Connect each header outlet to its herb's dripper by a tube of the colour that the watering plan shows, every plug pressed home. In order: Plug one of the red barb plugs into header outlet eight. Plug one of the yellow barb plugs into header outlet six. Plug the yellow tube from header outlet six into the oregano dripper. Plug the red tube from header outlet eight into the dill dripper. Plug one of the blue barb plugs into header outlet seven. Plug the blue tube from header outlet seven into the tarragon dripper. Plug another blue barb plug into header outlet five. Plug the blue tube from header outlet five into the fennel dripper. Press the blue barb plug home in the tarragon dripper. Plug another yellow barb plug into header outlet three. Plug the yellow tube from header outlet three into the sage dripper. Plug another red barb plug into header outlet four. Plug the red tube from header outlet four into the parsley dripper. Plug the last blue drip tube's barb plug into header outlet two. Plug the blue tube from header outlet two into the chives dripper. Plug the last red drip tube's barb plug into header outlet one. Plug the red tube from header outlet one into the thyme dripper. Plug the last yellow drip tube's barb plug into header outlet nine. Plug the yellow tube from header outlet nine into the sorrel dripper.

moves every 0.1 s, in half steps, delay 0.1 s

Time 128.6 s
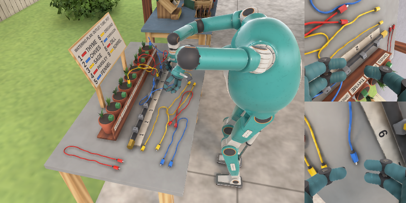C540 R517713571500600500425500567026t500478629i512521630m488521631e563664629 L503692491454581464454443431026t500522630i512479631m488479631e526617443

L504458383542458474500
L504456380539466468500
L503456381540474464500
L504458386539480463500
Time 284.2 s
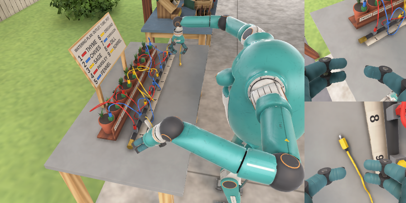C540 R528713631500600501419499559026t500477629i512521630m488521631e600653608 L475671397459577549577500564026t500522630i512479631m488479631e565635335

R500498492500598503500
R502502490500598503500
R502500490499596501500
R502500490499596501500
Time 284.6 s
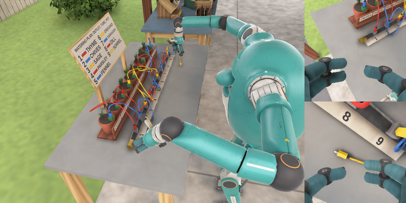C540 R528713629499600501480499598026t500477629i512521630m488521631e601654609 L475671397459577549577500564026t500522630i512479631m488479631e565635335

R503500492499598501500
R500500492499596501500
R500500492499596501500
R500500492499598501500e503498500
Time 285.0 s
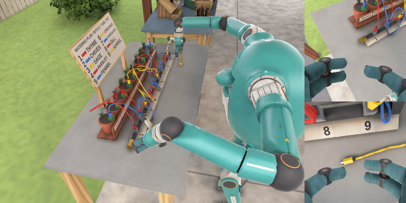C540 R528713627500600501550500587026t500477629i512521630m488521631e602655608 L475671397459577549577500564026t500522630i512479631m488479631e565635335

R502500493499598501500
R502498493500596500500
R502502490500596500500
R500500492499590501500
